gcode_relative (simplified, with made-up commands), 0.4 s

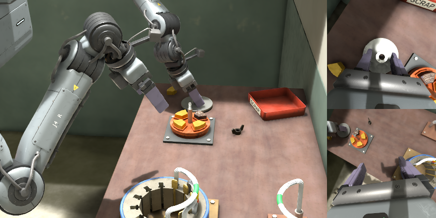R 395 38 247, 39 31 -87, 61 -79 -1, 94. L 469 434 29, 42 18 -89, 40 -91 0, 53. Base. Camera 579 -861 740, -15 85 -50, 99 15 -3

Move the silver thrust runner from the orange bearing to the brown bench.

T2 G91 G1 X0.2 Y-1.4 Z24.5 A0.0 B0.1 C-2.0 S52.9
